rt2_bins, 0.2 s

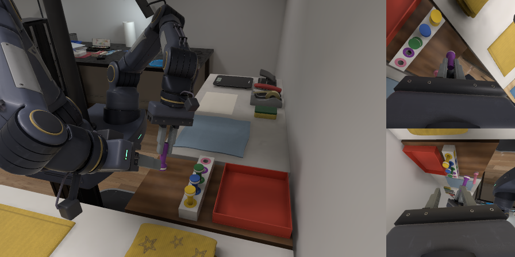R 418 -367 206, 33 69 -64, -94 14 -32, 51. L 405 -224 144, -13 -29 -95, -74 -60 29, 15. Base. Camera 623 -733 529, -23 83 -51, 97 26 -1

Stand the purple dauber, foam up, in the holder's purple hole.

0 128 128 128 128 128 128 138 131 133 141 100 141 127 255 128 128 128
